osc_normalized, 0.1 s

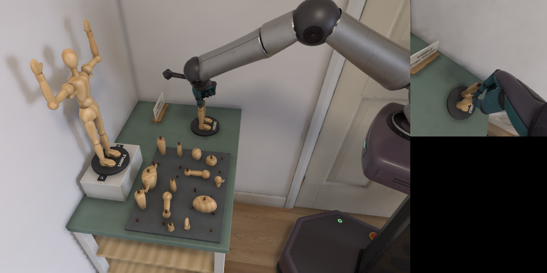R 708 53 135, 1 -3 -100, 38 -92 3, 0, tips 15 37 124, 16 54 126, 7 44 67, -10 41 59, -21 40 54. Camera 218 763 745, 41 -62 -67, -84 -55 -1

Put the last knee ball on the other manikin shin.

[0.000, 0.000, 0.000, -0.001, 0.001, 0.007, 0.99, -0.003, -0.019, 0.003, -0.003, 0.019, 0.004, 0.000, 0.000, 0.000, 0.000, 0.000, 0.000, 0.000, 0.000, 0.000]
